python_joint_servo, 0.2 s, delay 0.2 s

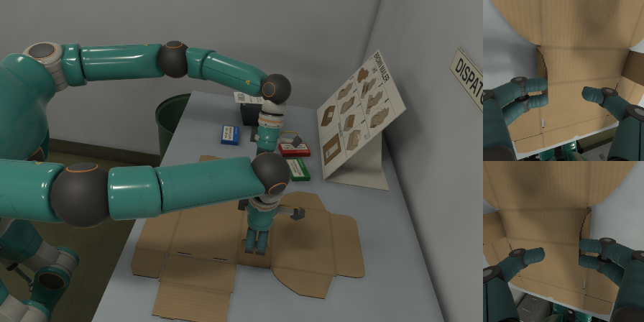R joints 130 43 -96 48 -52 77 -61, 678 -74 879, 0 33 -94, 0 -94 -33, 41, tips 0 -32 130, 12 26 129, -12 26 129. L joints 122 46 -79 51 -67 83 -58, 677 104 878, 0 -33 -94, 1 -94 33, 41, tips 0 32 130, 12 -26 128, -12 -26 128. Torso joints 335. Base. Camera 636 -742 1537, -1 81 -58, 99 10 12
right.servo_j([2.262, 0.743, -1.684, 0.843, -0.912, 1.339, -1.066])
right.gripper.move(0.041)
right.move_thumb(0.000, -0.032, 0.130)
right.move_index(0.012, 0.026, 0.129)
right.move_middle(-0.012, 0.026, 0.129)
left.servo_j([2.128, 0.806, -1.371, 0.885, -1.173, 1.455, -1.018])
left.gripper.move(0.041)
left.move_thumb(0.000, 0.032, 0.130)
left.move_index(0.012, -0.026, 0.128)
left.move_middle(-0.012, -0.026, 0.128)
torso.move(0.335)
base.move(0.000, 0.000, 0.000)

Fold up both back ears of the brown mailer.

right.servo_j([2.010, 0.838, -1.428, 0.916, -0.686, 1.141, -1.270])
right.gripper.move(0.045)
right.move_thumb(0.000, -0.032, 0.129)
right.move_index(0.012, 0.031, 0.132)
right.move_middle(-0.012, 0.031, 0.132)
left.servo_j([1.878, 0.865, -1.136, 0.936, -0.934, 1.249, -1.189])
left.gripper.move(0.045)
left.move_thumb(0.000, 0.032, 0.129)
left.move_index(0.012, -0.031, 0.131)
left.move_middle(-0.012, -0.029, 0.131)
